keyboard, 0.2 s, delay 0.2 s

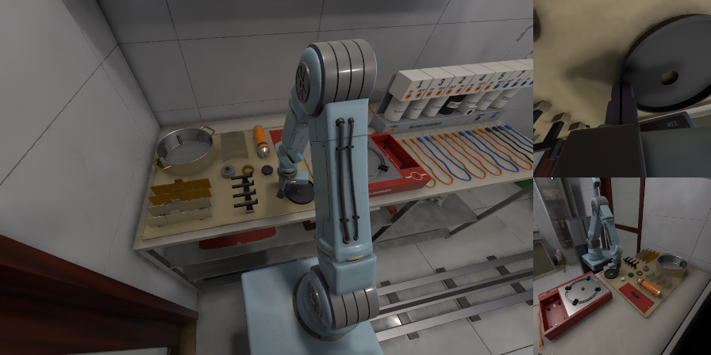R 73 621 457, 0 100 0, 100 0 -6, 1. Base. Head -12 51. Camera 647, 0 77 64, 100 0 0

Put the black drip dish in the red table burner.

> d13 r34 w7 x1
